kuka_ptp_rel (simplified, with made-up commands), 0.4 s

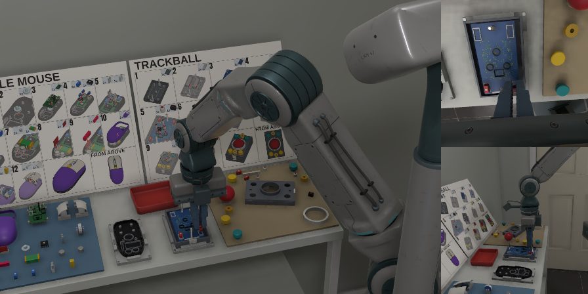R joints -41 30 -33 110 22 46 15, 515 121 871, 0 0 -100, -33 -94 0, 5. Torso joints 452. Camera -543 784 1857, 70 -47 -54, -57 -82 -2

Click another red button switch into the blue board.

PTP_REL {A1 0.24, A2 0.44, A3 0.27, A4 0.02, A5 0.30, A6 -0.41, A7 -0.22}
GRIP(0.9)
